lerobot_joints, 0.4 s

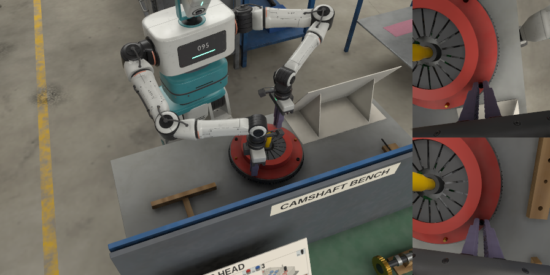R joints 71 5 -75 67 -112 95 -7, 516 -1 68, 0 0 -100, 91 -41 0, 11. L joints 98 55 -115 123 -96 72 -33, 366 222 69, 0 -1 -100, -98 20 0, 11. Torso joints 360. Base. Camera 1160 -504 1203, -59 29 -75, 49 87 -5
{"right_j1.pos": 71.3, "right_j2.pos": 4.9, "right_j3.pos": -74.7, "right_j4.pos": 67.3, "right_j5.pos": -112.3, "right_j6.pos": 94.8, "right_j7.pos": -7.1, "right_grip.pos": 8, "left_j1.pos": 97.7, "left_j2.pos": 54.6, "left_j3.pos": -114.7, "left_j4.pos": 123.4, "left_j5.pos": -96.5, "left_j6.pos": 71.7, "left_j7.pos": -32.8, "left_grip.pos": 8, "t1.pos": 359.7, "forward.pos": 0.0, "left.pos": 0.0, "turn_left.pos": 0.0}

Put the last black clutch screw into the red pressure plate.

{"right_j1.pos": 67.8, "right_j2.pos": 4.1, "right_j3.pos": -69.1, "right_j4.pos": 68.5, "right_j5.pos": -117.8, "right_j6.pos": 98.1, "right_j7.pos": 46.2, "right_grip.pos": 0, "left_j1.pos": 98.0, "left_j2.pos": 54.2, "left_j3.pos": -114.6, "left_j4.pos": 123.4, "left_j5.pos": -96.4, "left_j6.pos": 72.3, "left_j7.pos": -54.1, "left_grip.pos": 0, "t1.pos": 359.3, "forward.pos": -0.1, "left.pos": 0.0, "turn_left.pos": 0.0}
